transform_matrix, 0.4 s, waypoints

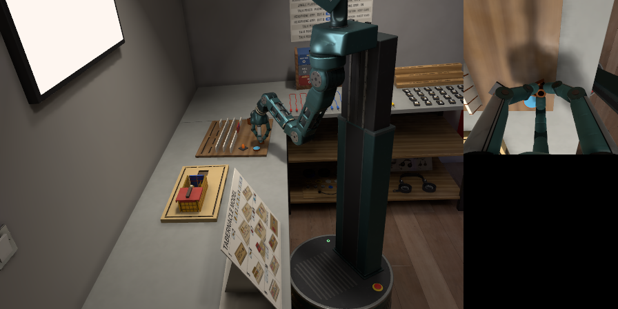R 150 -466 60, 0 -1 -100, -43 90 0, 12, tips 0 -13 152, 12 7 152, -14 8 152. Base. Camera 957 1171 992, -31 -82 -48, -90 41 -11
matrix: -0.902 -0.431 -0.001 0.150 -0.431 0.902 -0.005 -0.466 0.003 -0.004 -1.000 0.060; gripper: 0.012; thumb: 0.000 -0.013 0.152; index: 0.012 0.007 0.152; middle: -0.014 0.008 0.152
base: 0.000 0.000 0.000

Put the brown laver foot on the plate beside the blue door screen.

matrix: -0.898 -0.439 -0.008 0.153 -0.439 0.898 0.001 -0.465 0.007 0.004 -1.000 0.074; gripper: 0.000; thumb: 0.000 -0.002 0.146; index: -0.001 0.001 0.145; middle: 0.001 0.000 0.144
